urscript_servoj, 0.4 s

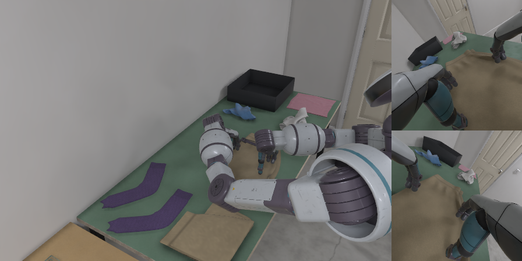R joints 78 26 -76 99 29 -114 124, 706 -81 860, 5 1 -100, 46 -89 1, 86, tips 21 5 153, 30 111 155, 6 112 154. L joints 73 14 -42 60 66 -69 -38, 874 11 867, -5 -4 -100, -47 88 -2, 86, tips 21 -5 153, 30 -111 155, 6 -112 154. Torso joints 502. Base. Camera -357 835 1905, 76 -38 -52, -46 -89 -2
servoj([1.3536, 0.4558, -1.3337, 1.7226, 0.5054, -1.9853, 2.1718]) # right
rq_move(70) # right
set_thumb([0.021, 0.005, 0.153]) # right
set_index([0.030, 0.111, 0.155]) # right
set_middle([0.006, 0.112, 0.154]) # right
servoj([1.2795, 0.2483, -0.7315, 1.0438, 1.1532, -1.2091, -0.6618]) # left
rq_move(70) # left
set_thumb([0.021, -0.005, 0.153]) # left
set_index([0.030, -0.111, 0.155]) # left
set_middle([0.006, -0.112, 0.154]) # left
set_torso([0.502])
set_base([0.000, 0.000, 0.0000])

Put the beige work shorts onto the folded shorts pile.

servoj([1.3505, 0.4436, -1.3412, 1.7072, 0.5025, -1.9858, 2.1703]) # right
rq_move(71) # right
set_index([0.030, 0.111, 0.154]) # right
set_middle([0.006, 0.111, 0.154]) # right
servoj([1.2662, 0.2549, -0.7305, 1.0520, 1.1504, -1.1986, -0.6691]) # left
rq_move(69) # left
set_thumb([0.021, -0.004, 0.153]) # left
set_base([0.000, 0.000, 0.0002])
